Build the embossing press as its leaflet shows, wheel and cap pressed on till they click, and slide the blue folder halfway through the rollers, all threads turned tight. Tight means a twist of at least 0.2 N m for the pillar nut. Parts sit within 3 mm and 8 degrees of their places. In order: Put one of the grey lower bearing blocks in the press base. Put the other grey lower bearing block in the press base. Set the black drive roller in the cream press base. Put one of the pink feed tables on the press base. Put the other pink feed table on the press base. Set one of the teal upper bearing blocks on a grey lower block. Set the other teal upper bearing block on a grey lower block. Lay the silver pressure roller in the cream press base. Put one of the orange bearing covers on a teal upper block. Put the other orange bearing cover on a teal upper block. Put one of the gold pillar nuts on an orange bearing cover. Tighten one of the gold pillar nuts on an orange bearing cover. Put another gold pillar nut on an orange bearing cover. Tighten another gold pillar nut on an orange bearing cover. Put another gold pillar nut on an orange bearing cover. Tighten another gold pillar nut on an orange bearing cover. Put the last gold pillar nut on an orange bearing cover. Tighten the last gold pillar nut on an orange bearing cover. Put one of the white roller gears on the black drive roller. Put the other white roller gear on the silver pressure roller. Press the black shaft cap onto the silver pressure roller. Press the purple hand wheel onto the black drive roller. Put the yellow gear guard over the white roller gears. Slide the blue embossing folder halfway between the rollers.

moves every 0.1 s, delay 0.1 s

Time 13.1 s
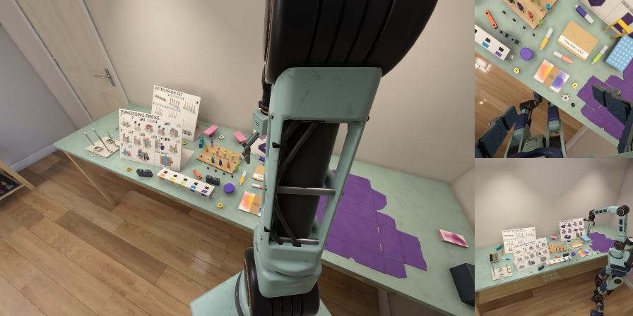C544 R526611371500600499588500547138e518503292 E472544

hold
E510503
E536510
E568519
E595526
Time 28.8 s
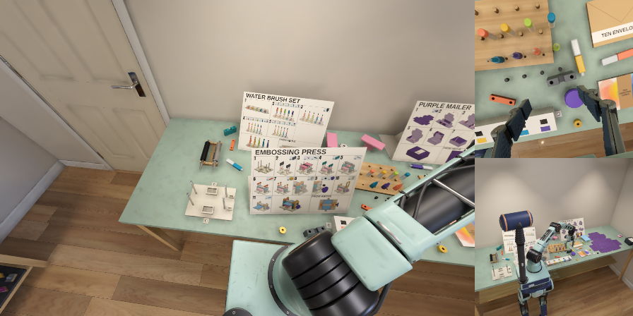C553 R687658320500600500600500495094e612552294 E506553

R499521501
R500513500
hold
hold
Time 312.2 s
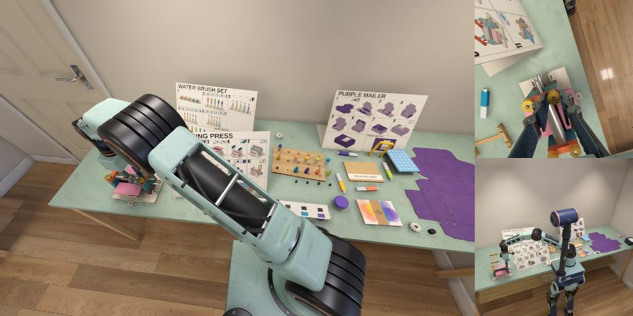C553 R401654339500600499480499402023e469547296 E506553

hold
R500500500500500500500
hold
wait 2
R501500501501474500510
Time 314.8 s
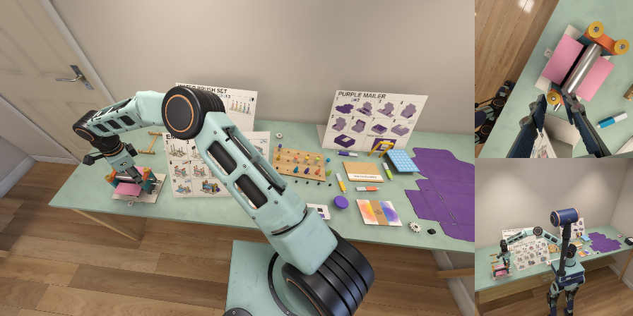C553 R402654340500600499421500562032e482555319 E506553

R500500500500442500500
R500501500500442500500
R500500500500442500500
R500500499500442500500
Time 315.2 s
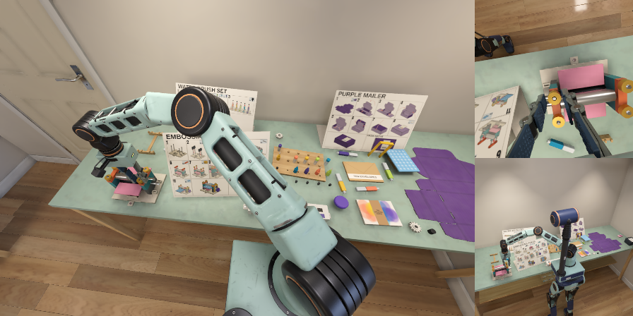C553 R402654340500600500401500490032e484558322 E506553

R500501500500446500500
R500501500500466500500
R500500500500488500500
hold
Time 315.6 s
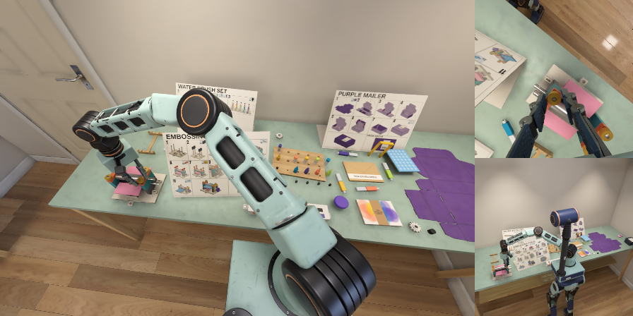C553 R402654340500600500433500426032e485561323 E506553

hold
R500500500499525500481
R500500500500549500500e499495496
R500500500500558500500
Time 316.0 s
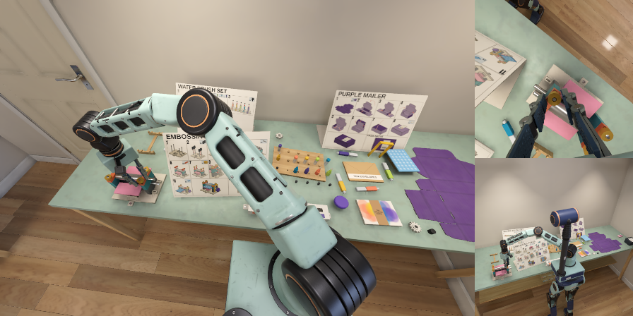C553 R402654340500600499417500444028e485560323 E506553

R501500501500559500500
R501500501500559500500
R501499501500558499500
R501499501500558499500
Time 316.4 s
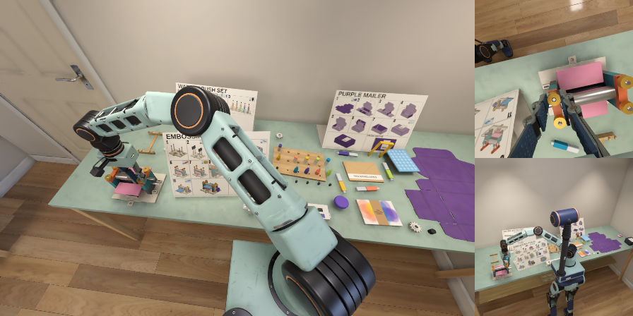C553 R402654340500600499404500529024e483556320 E506553

R501499501501559499500e496494493
R501499501501558500500
R501499501500558500500
R501499501500558500500
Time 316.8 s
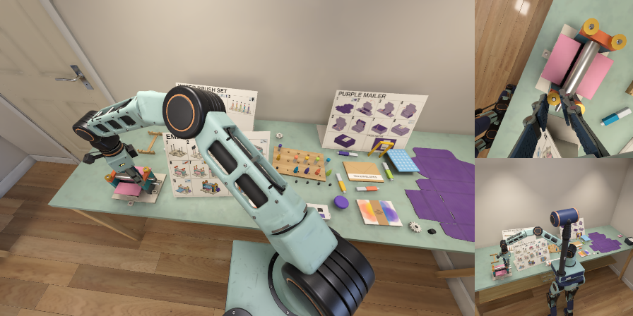C553 R402654340500600499452501588023e482554317 E506553

R501499501500559499500
R501499501500558499500
R501499501500557500500
R501499501500558500500
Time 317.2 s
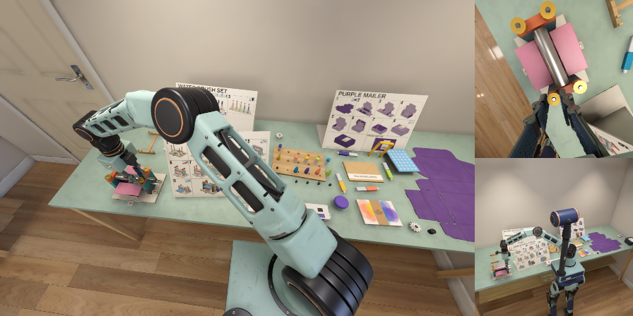C553 R402654340500600499538501593023e479551313 E506553

R501499501500559500500
R501499501500558500500
R501499501500559500500
R501499502500558499500
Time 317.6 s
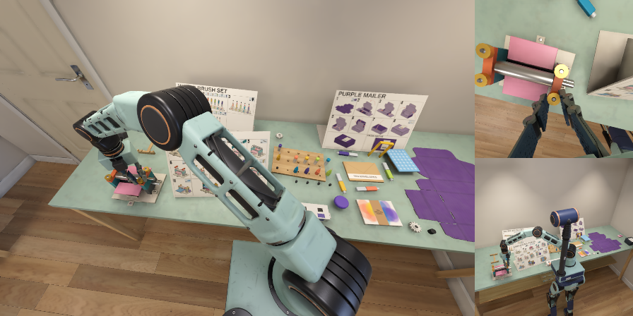C553 R402654339500600499595501530023e476548308 E506553

R501498502500559499500e494498490
R501498502501558500500
R501498502501559500500
R501498502500558499500
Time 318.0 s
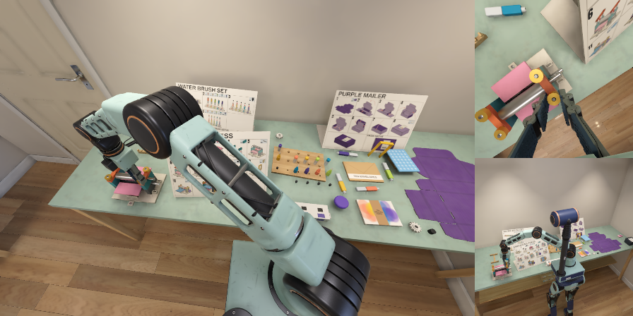C553 R402654339500600499583500445023e473547303 E506553

R501498502500558499500
R501498502501558500500
R501498502501553500500
R501498502500534499500
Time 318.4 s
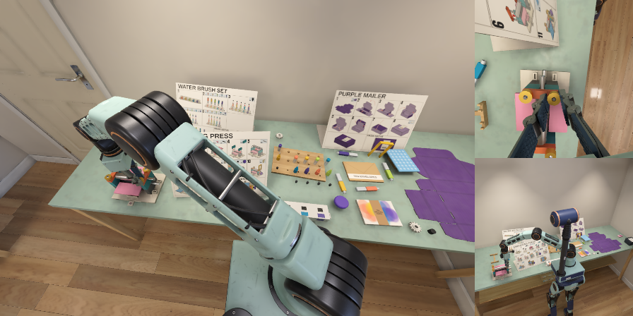C553 R402654339500600499510499401023e469547298 E506553

hold
hold
R501498502501500500500
hold
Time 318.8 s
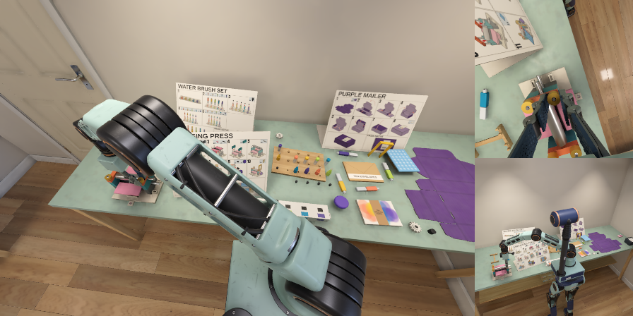C553 R402654339500600499480499402023e468547296 E506553

hold
R501498502501475500510
R501498502501450500509
R501498502501441500500
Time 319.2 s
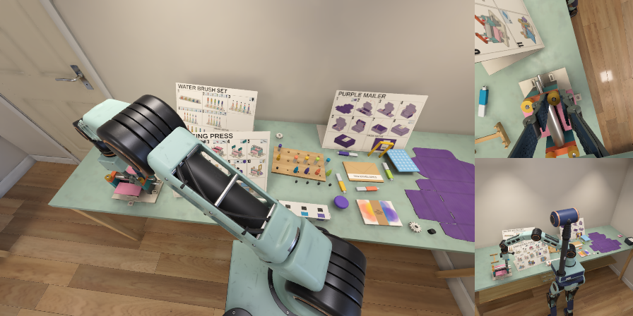C553 R402654339500600499493499400024e469547297 E506553

R500500499500441500500e509501515
R499501499500441500500
R500500500500442500500
R500500499500442500500
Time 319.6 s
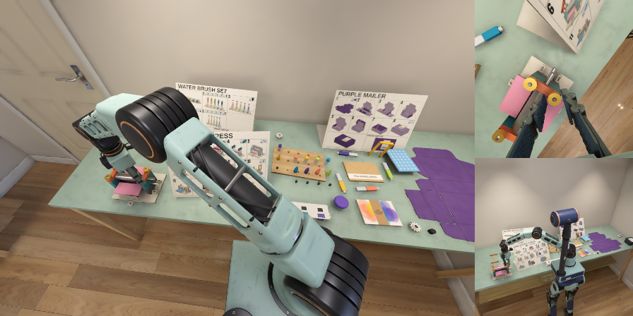C553 R402654340500600500581500441032e473547303 E506553

R500501499500442500500
R500501500500442500500
R500500500500442499500
R500500500500442499500
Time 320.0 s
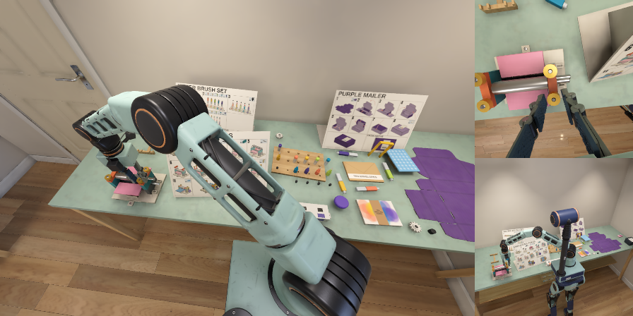C553 R402654340500600500599500515032e475548307 E506553

R500500500500442500500
R500500500500443500500
R500500499500442500500
R500501499500442500500
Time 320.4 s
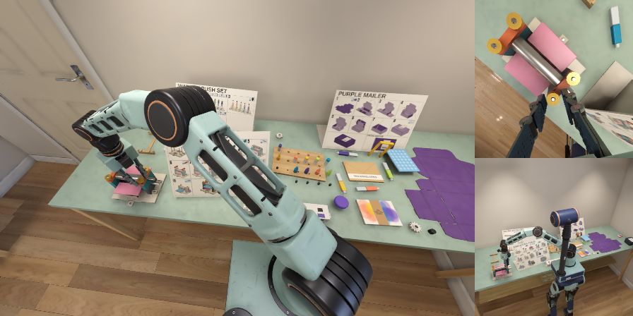C553 R402654340500600500542500591032e478550312 E506553

R500501500500442500500e507509513
R500500500500442500500
R500500500500442500500
R500500499500442500500
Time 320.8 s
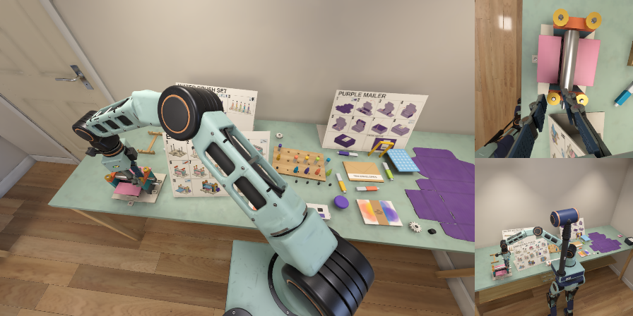C553 R402654340500600500466500594032e481553316 E506553

R499500500500442500500
R500501500500442500500
R500500500500441500500
R500500499500442500500
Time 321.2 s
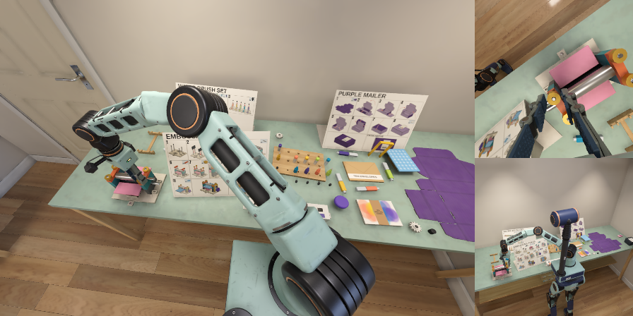C553 R402654340500600499406500533032e483556320 E506553

R500500500500442500500
R500500500500442500500e505510508
R500500500500445500500
R500501500500466500500
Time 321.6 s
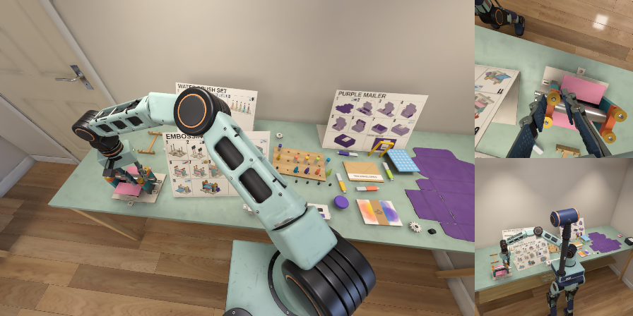C553 R402653339500600499415500448032e485560323 E506553

hold
R500500500500499500500
hold
R500500500500504500481
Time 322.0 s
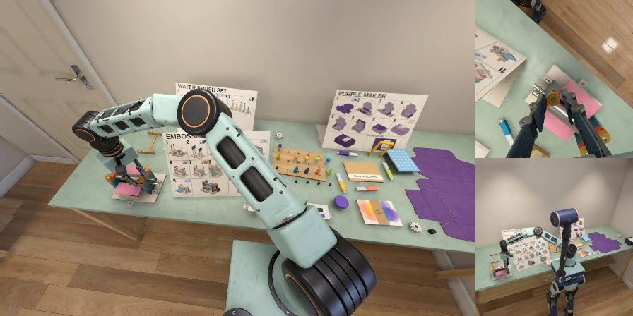C553 R402654340500600499434500425032e485561324 E506553

R500500500500525500500
R500500500500547500500
R499499500500556500500
R500499500500558500500e497493495
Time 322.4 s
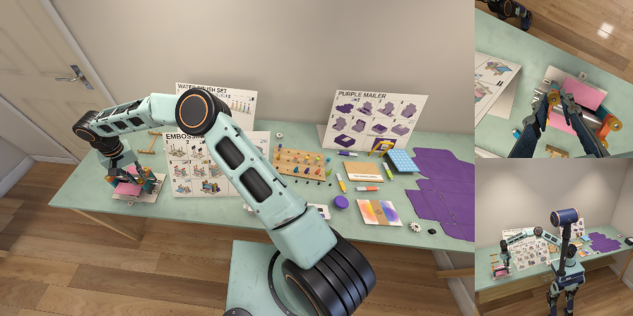C553 R402654340500600499411500454024e484559323 E506553

R500499500500558500500
R500499500500559500500
R500499500500558500500
R500499500500558500500
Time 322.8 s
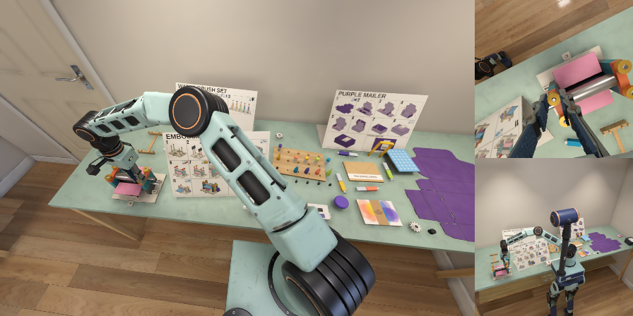C553 R402654339500600499408500539023e483556320 E506553

R500499500500558499500
R500499500500559499500
R500499500500559500500e496495494
R501499500500558500500
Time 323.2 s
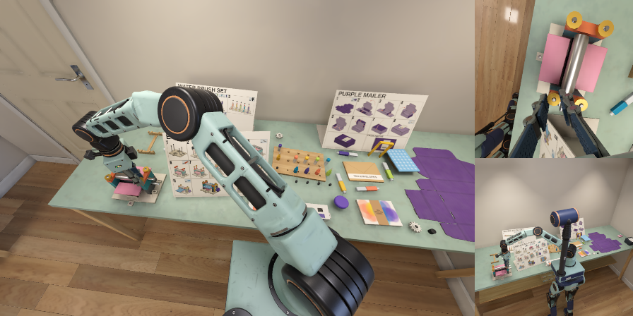C553 R401654340500600500483500599023e480552315 E506553

R501499500500558500500
R500499500500558500500
R500499500500558500500
R500499500500558500500
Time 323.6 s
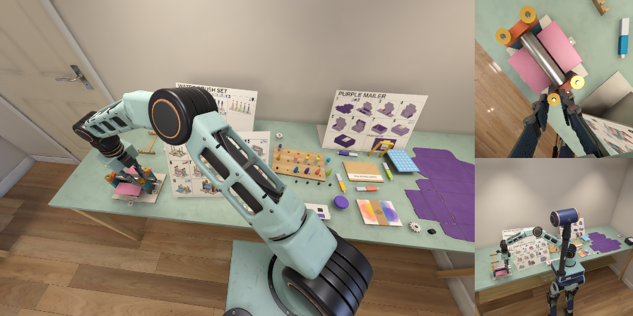C553 R402654340500600500557500582023e478550312 E506553

R500498500499558500500
R500498500500558500500
R500498500500558500500
R500498500500559500500
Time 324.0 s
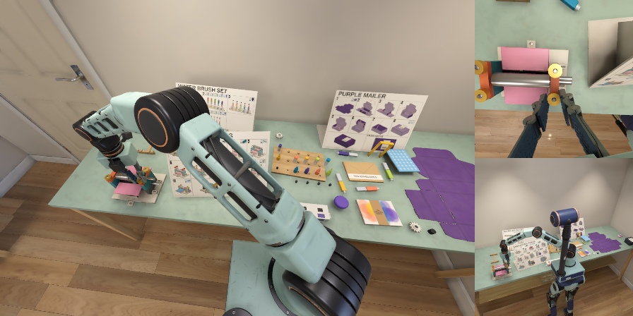C553 R402654339500600499600500509023e475548307 E506553

R500498500500558500500
R500498500500559500500
R499498500500558500500
R499498500500558500500e494499490
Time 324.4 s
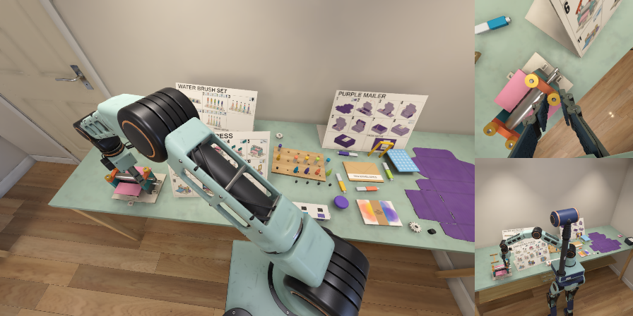C553 R402655339500600499569499428023e472547301 E506553

R499498501500558500500
R499498501500554500500
R499498501500533500500
R499498501500512500500
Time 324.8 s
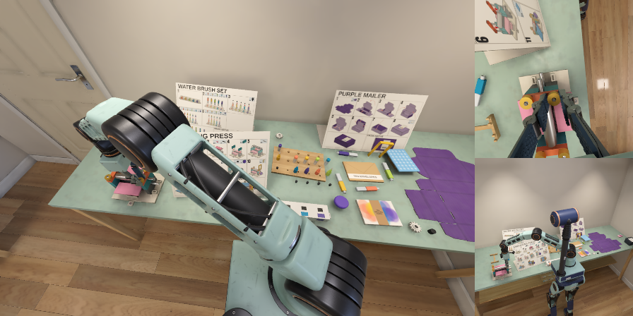C553 R402655339500600499490499400023e469547297 E506553

hold
hold
R500500500500500500500
hold
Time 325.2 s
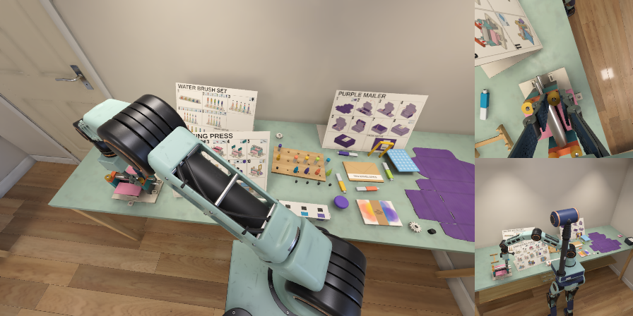C553 R402655339500600499479499402023e468547296 E506553

hold
hold
R500499501500474500510
R499498501501449500509
R500498501501442500500
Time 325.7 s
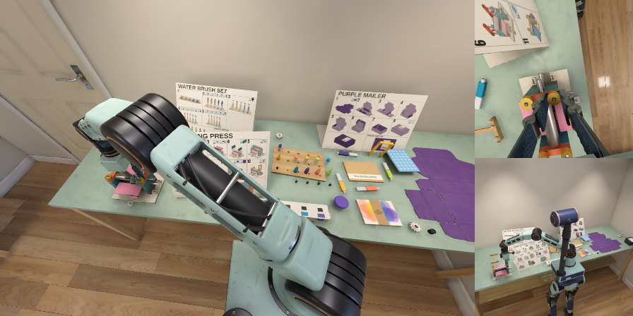C553 R402654339500600499506499400029e469547297 E506553

R500500500500442500500
R501501500500442500500
R501501500500442499500
R500500499500442499500
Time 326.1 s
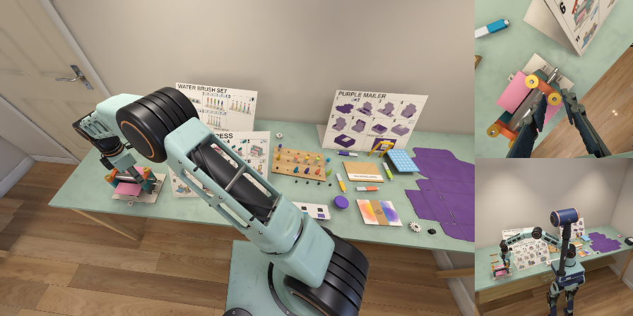C553 R402654339500600500581500441032e472547302 E506553

R500500499500442500500
R500501500500442500500
R500500500500442500500
R500501500499442500500
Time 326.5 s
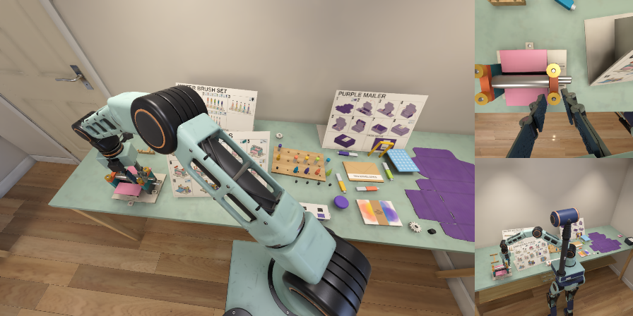C553 R401654340500600500597500526032e475548306 E506553

R500500500500442500500
R500500500500442500500e508507513
R500500499500442499500
R500501500500442500500
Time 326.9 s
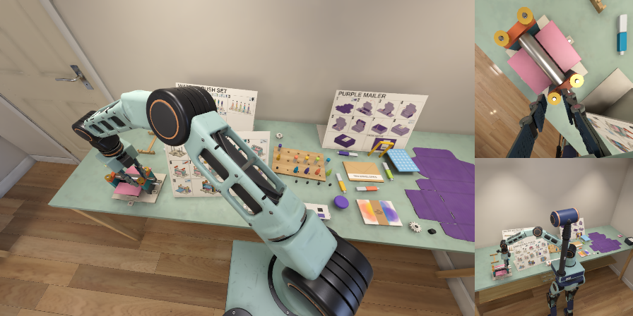C553 R402654340500600500541500591032e478550312 E506553

R500500500500442500500
R501500500500442500500
R500501500500442500500
R500501500500443500500
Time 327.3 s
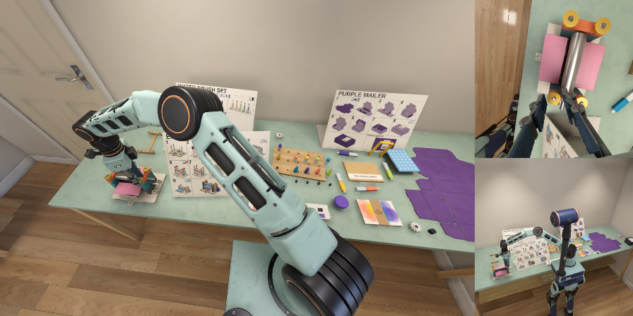C553 R402654339500600500455500590032e480553316 E506553

R500500500500442500500
R500500499500441500500
R500500500500442500500e506509510
R500500500500442500500
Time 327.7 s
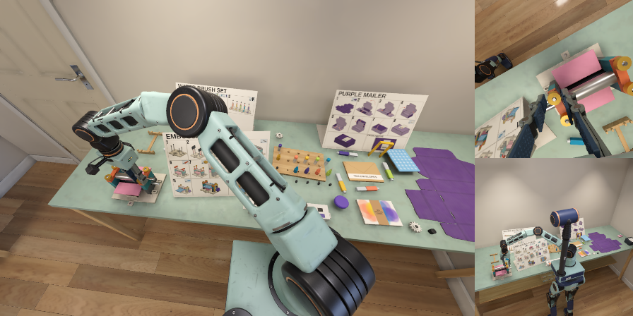C553 R402654339500600500402500522032e483556319 E506553

R500500500500443500500
R499500499500442500500
R500501500500446500500
R501500501500467500500
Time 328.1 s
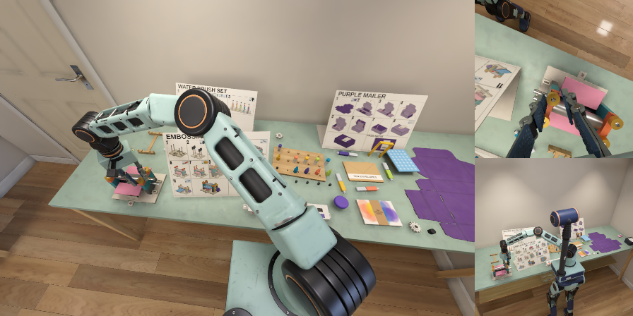C553 R402654339500600500421500439032e484560323 E506553

R500500500500489500500
hold
hold
R500500500500524500481
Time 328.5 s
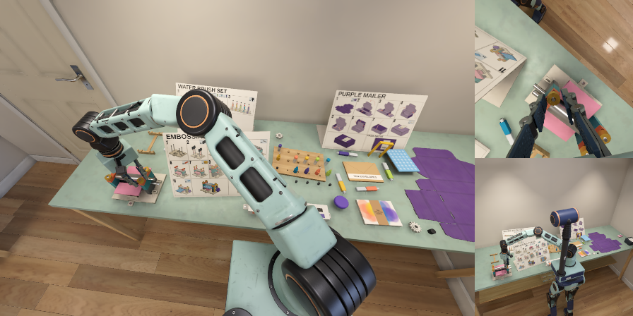C553 R402654340500600500434500425032e485561323 E506553

R500500500500549500500e499495496
R500500500500557501500
R500500500500558500500
R500500500500559500500
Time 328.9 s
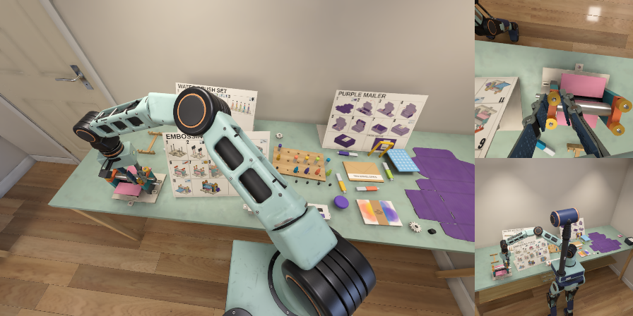C553 R401654339500600499400500495025e483558321 E506553

R500500500500559500500
R500499500500558500500
R500499500500558499500e496495493
R501499500500558499500
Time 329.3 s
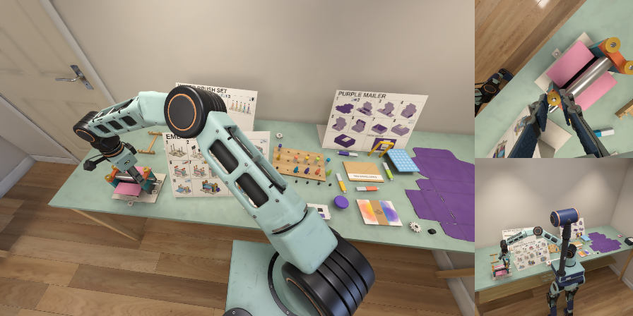C553 R402654339500600500434500575024e482554318 E506553

R501499500500558500500
R501499500500558500500
R501499500500558500500
R501499500499558499500
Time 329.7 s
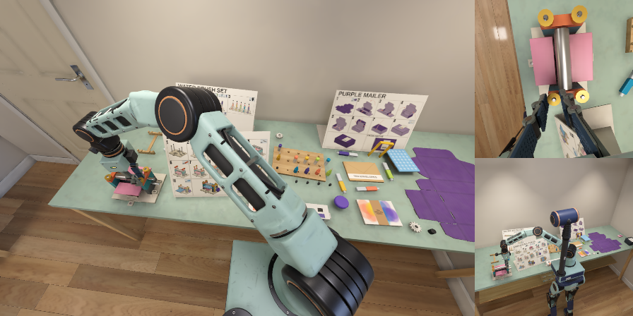C553 R401654339500600500504500600024e480552315 E506553

R501499500499559500500
R501499500500559500500
R501499500500559500500
R501499500500558500500
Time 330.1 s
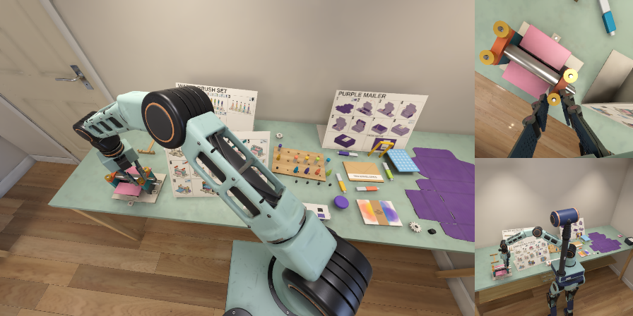C553 R402654340500600499580501560024e477549310 E506553

R501499500500559500500e494497492
R500499500500558500500
R500498500500558500500
R500498500500558500500
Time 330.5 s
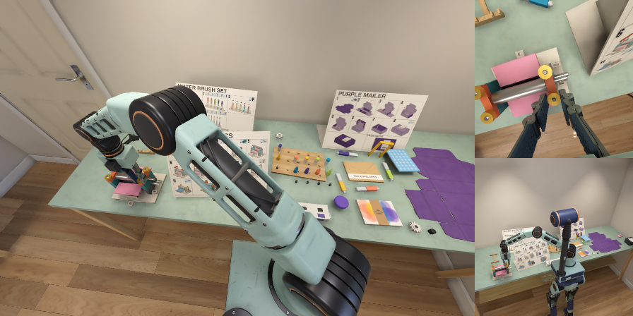C553 R402655339500600499597500475024e474548306 E506553

R500498500500559500500
R500498500500559500500
R500498500500559500500
R499498500500558500500
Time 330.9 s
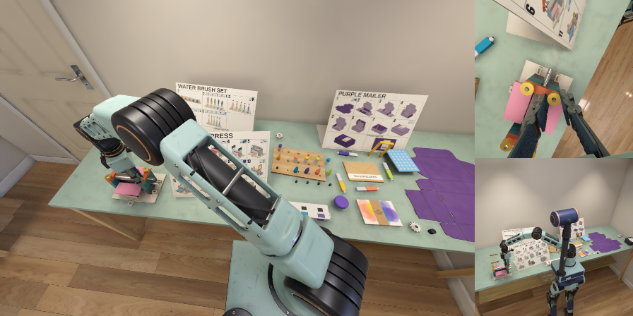C553 R402655339500600499542500409024e471547300 E506553

R499498501500554500500
R499498501500533500500
R499498501500512500500
hold
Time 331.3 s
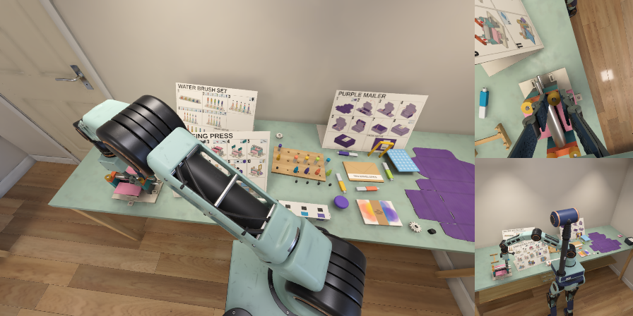C553 R402655339500600499480499402024e468547296 E506553

hold
R499498501500474500510
R499498501500450500508
R501499500500442500500
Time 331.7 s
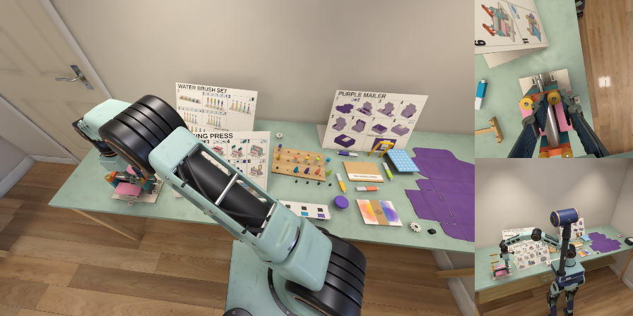C553 R401654339500600499505499400030e468547297 E506553

R501501500500441500500
R500501500500441500500e510501515
R500501500500442500500
R501501500500443500500
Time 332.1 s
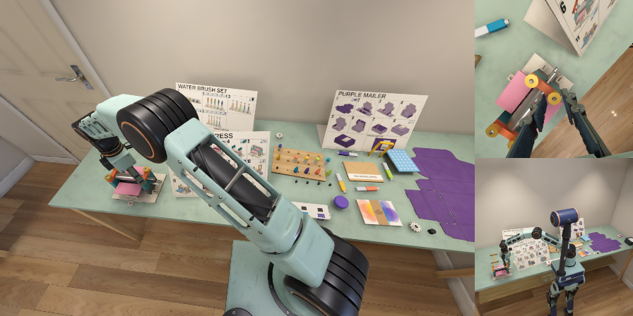C553 R402654340500600500581500441032e472547302 E506553

R500501499499442500500
R500500499499441500500
R500500500500442500500
R501500500500443500500
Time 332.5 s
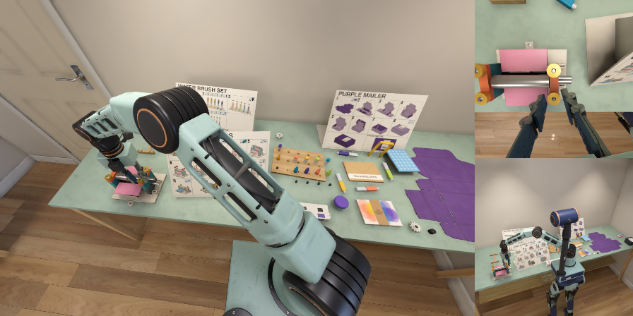C553 R402654339500600499597500526032e475548307 E506553

R501501500500443500500
R500501500500442500500
R500500499500442500500
R500500500500441500500
